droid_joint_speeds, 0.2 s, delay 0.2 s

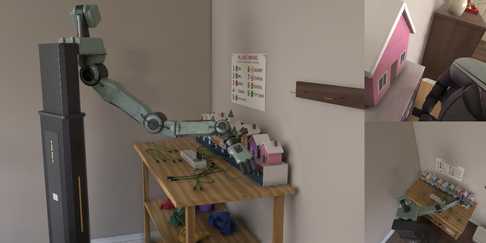R joints 60 48 46 -27 -60 75, 432 -740 42, 31 -20 -93, -53 -85 1, 0, tips 22 43 128, 25 66 131, 8 54 75, -14 52 67. Torso joints 594. Base. Camera -1096 -1793 613, 70 69 -17, 70 -71 -2

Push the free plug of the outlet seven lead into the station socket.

[-0.02, 0.12, -0.23, -0.02, 0.08, 0.03, 1.00, 0.000, 0.000, 0.000, 0.000, 0.000, 0.000, 0.000, 0.000, 0.000, 0.000, 0.000, 0.000, 0.000, 0.000, 0.000, 0.00]
